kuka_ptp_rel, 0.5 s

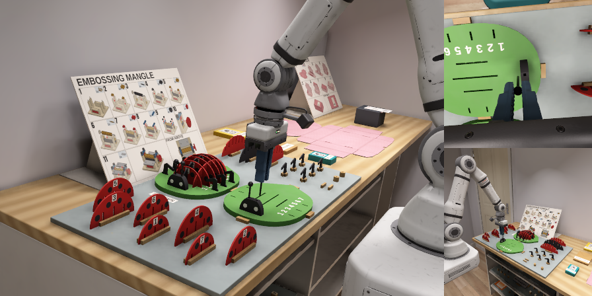R joints 2 17 132 0 31 -3, 434 -14 112, 0 0 -100, -2 100 0, 10. Torso joints 540. Base. Camera -6 884 459, 50 -82 -28, -83 -54 10

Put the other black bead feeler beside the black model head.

PTP_REL {A1 -1.26, A2 0.37, A3 -0.03, A4 0.01, A5 -0.33, A6 1.25}
GRIP(0.0)
